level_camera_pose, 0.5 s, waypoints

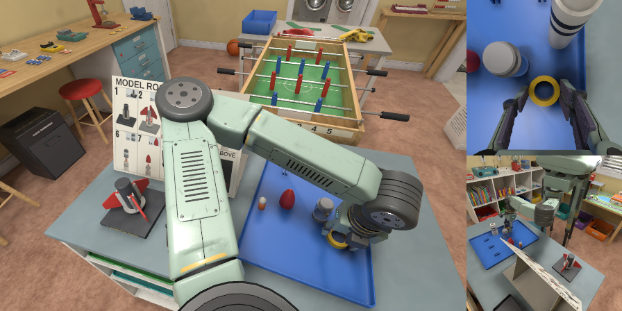R 267 521 239, 9 97 22, 92 0 -38, 55. Base. Head 3 45. Camera 550, 0 71 71, 100 0 0
R567630310509597522592500462055 B500500500 E500500

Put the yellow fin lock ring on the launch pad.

R567624310509597522593500462050 E499500
